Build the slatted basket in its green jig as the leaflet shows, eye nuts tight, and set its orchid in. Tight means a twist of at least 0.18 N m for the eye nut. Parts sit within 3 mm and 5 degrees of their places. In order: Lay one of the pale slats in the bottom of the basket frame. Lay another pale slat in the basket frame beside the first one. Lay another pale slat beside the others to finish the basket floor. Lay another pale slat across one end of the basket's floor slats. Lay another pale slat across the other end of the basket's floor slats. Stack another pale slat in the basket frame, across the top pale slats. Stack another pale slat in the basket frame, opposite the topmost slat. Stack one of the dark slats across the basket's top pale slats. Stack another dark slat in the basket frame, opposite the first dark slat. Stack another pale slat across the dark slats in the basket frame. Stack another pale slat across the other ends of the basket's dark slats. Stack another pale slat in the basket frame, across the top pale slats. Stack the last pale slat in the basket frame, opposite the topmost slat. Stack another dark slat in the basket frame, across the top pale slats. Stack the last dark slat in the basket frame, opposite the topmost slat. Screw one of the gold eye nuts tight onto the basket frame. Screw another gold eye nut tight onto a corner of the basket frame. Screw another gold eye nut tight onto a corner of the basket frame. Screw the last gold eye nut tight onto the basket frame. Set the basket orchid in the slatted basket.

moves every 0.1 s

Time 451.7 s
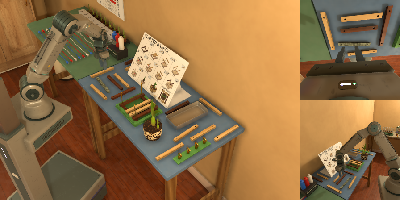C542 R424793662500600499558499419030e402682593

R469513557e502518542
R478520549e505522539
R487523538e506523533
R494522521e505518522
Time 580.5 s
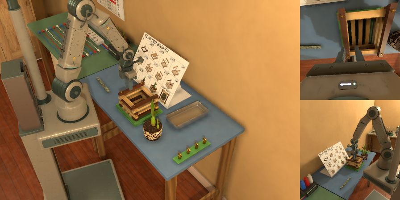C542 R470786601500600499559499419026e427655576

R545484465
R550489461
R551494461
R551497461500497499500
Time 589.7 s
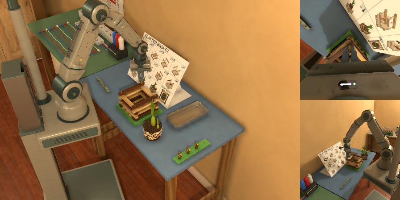C542 R485788618499600501600501492005e441662582

R499502499500562500500
R499502499500562501500
R499502499500562501500
R499502499500562501500e487504518
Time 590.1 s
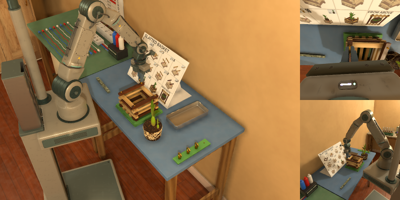C542 R485788618500600501568501426005e436663588

R499502499500562501500
R499502499500562501500
R499502499500562501500
R499503499500562501500
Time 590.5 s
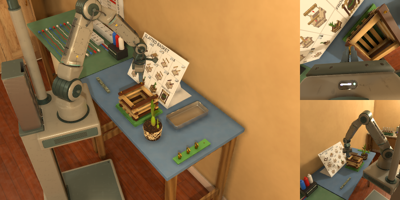C542 R485788618500600501478501403005e431664594

R499503499500562501500
R499503499500562500500
R499503499500562500500
R499503499500562500500
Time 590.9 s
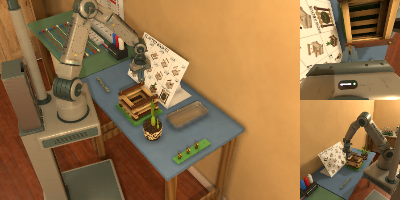C542 R485788618499600500412500453005e426667601

R499503499500562500500e485512523
R499503499500562500500
R499503499500560500500
R499503500500552500500
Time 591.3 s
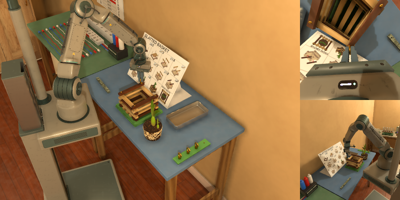C542 R485788618499600500406499535005e420671609

R499503500500541500537
R499503500500524500500
R500502499
hold
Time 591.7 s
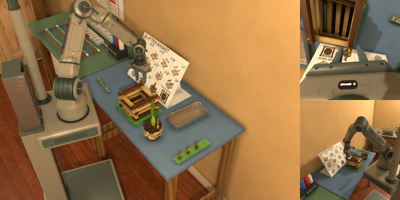C542 R484789618499600500420499560042e418674613

R500499499500497500500
R500499500500484500500
R500499500500469500500
R500498500500454500500
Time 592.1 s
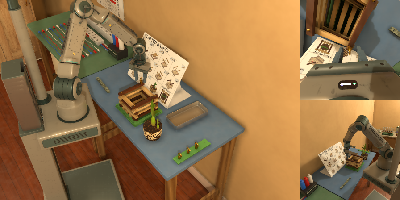C542 R484789618499600500406499535042e419672611

R500498500500444500500
R500498500500439500500e512488481
R500499499500438500500
R500499499500438500500
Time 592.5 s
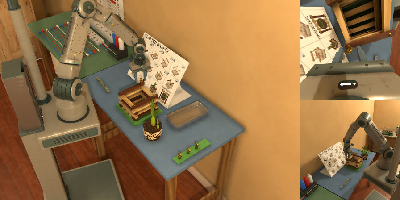C542 R484788618499600500412500452042e424668603

R501499500500438500500
R500499500500438500500
R500500500500438500500
R500500500500438500500e512495485
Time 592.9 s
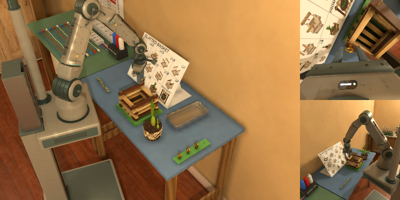C542 R485788618500600501481500402042e430664595

R501500500500438500500
R500500500500438500500
R500500500500438500500
R500499500500438500500
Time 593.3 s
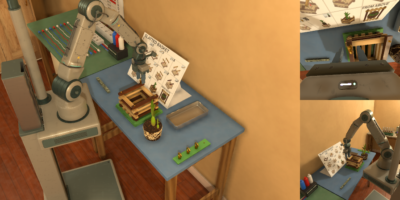C542 R485787618500600501563501422042e435663589

R500500500500438500500e510499486
R500500500500438500500
R500500500500438500500
R500499500500438500500
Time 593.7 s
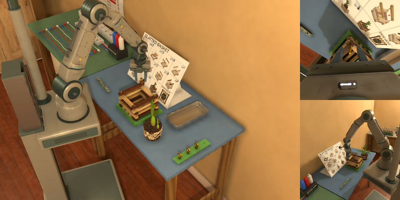C542 R485787618499600501600501499042e440662583

R500500500500438500500
R500500500500438500500
R500500500500438500500e510501489
R500500500500438500500
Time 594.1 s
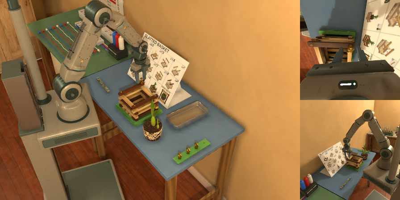C542 R485787618499600500565500576042e444663578

R500500500500438500500
R501500499500439500500
R501500499500440500500
R500500500500447500500
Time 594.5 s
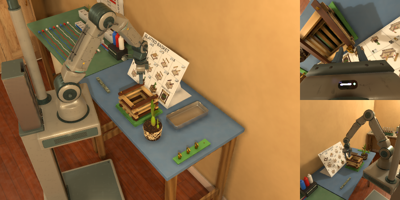C542 R485787618500600499485501599042e449664572

R499500501500457500460
R500500500500475500460
R500500500500490500465
hold
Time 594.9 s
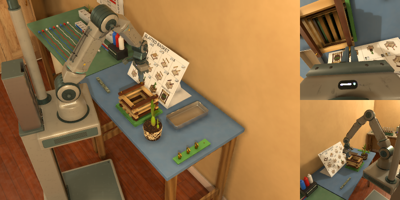C542 R485787618500600499455501590005e452664569

hold
hold
R500500500500516500500
R500500500500533500500
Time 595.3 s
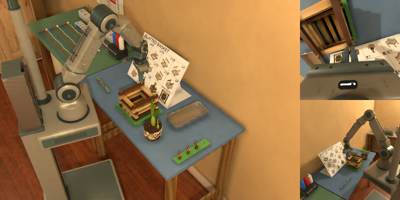C542 R485787618500600499469500595005e451664570

R500500500500547500500e489497513
R500500500500553500500
R500500500500557500500
R500500500500558500500
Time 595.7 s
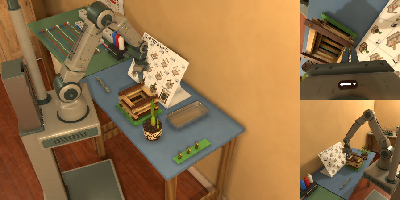C542 R485787618499600500542500591005e447663575

R500500499500558500500
R500500499500557500500
R500500499500557501500
R500500499500558501500
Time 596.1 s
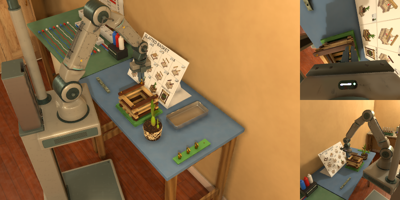C542 R485787618499600501595500533005e443662579

R500500499500558500500
R499500499500558500500e488500516
R499500499500558501500
R499500499500558501500
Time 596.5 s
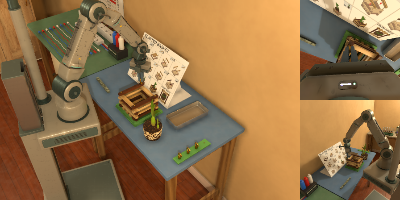C542 R485787618499600501588501453005e438662585

R500500499500557501500
R500500499500557500500
R499500499500558500500
R499500500500558501500
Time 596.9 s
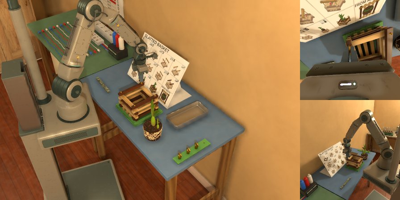C542 R485787618500600501526501404005e434663590

R499500500500558501500
R499500500500557500500
R499500500500557500500e486506518
R499501500500558500500
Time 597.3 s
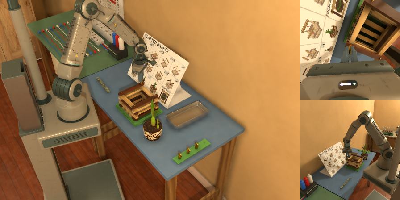C542 R485788618500600501458500409005e429665597

R499501499500558500500
R499501499500558500500
R499501500500558500500
R499501500500557500500
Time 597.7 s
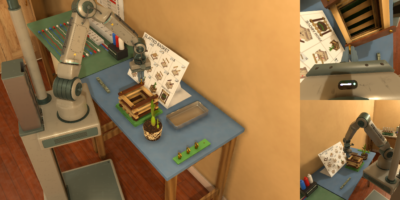C542 R485788618499600500402499479005e424668604

R499501500500557500500
R500501500500556500500
R500501500500549500500e488512518
R500501500500539500537
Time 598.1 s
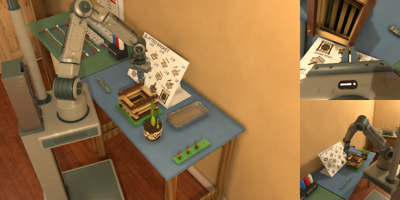C542 R484788618499600500413499550005e419672611

R500501500500523500500
hold
hold
R500500499500497499500
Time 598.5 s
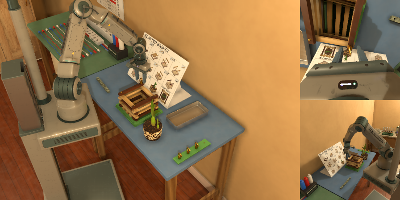C542 R484788618498600500421499561042e418674613

R500500500500484499500
R500500500500468500500
R500499499500453500500
R500499499500444500500
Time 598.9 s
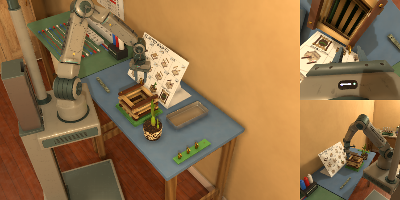C542 R484788618499600500401499516042e420671609

R500499500500439500500e512489482
R500500500500438500500
R500500500500438500500
R501500499500438500500
